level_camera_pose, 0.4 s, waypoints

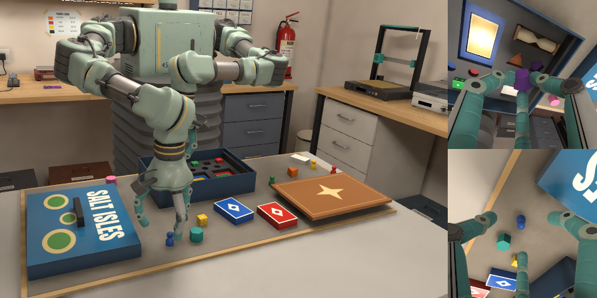R -89 435 694, 0 100 0, -50 0 87, 78, tips 0 -47 147, 41 23 147, -41 24 146. L -110 397 949, -12 99 -6, -16 -8 -98, 23, tips 0 20 146, 17 -10 146, -17 -10 146. Base. Camera 501, 2 36 93, 100 -6 0
R478609423500600500450500587078t500500500i500500500m500500500 L473599487488599494484492402023t500500500i500500500m500500500 B500500500

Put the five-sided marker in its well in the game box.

L465607482487599494484492402008t500495498i495503498m503503499
